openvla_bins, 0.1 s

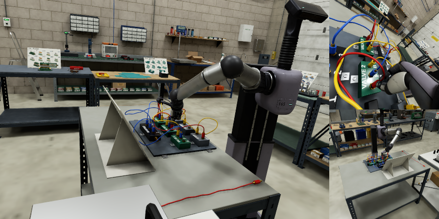R 43 68 1225, -23 91 34, 38 -24 89, 0, tips 13 32 104, 14 47 105, 5 37 61, -8 34 55. Base. Camera 503, 8 -95 -29

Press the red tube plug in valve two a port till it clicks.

128 133 130 128 128 128 0 128 126 129 127 130 129 128 128 127 128 128 127 128 128 128
